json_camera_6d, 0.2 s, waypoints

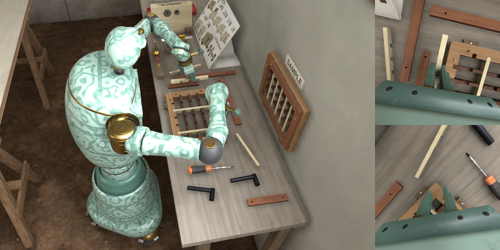R 162 22 1427, 21 72 66, -38 68 -62, 27. L 31 -243 1654, 31 52 80, 18 79 -58, 11. Base. Camera 1196, 1 -64 -76
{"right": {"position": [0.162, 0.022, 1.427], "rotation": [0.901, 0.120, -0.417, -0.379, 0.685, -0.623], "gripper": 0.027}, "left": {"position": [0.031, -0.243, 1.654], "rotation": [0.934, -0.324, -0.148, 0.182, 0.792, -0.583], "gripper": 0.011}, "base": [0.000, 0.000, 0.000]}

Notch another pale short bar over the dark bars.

{"right": {"position": [0.187, 0.036, 1.419], "rotation": [0.825, 0.221, -0.520, -0.530, 0.622, -0.576], "gripper": 0.027}, "left": {"position": [0.038, -0.199, 1.618], "rotation": [0.935, -0.326, -0.142, 0.183, 0.782, -0.595], "gripper": 0.000}, "base": [0.000, 0.000, 0.001]}
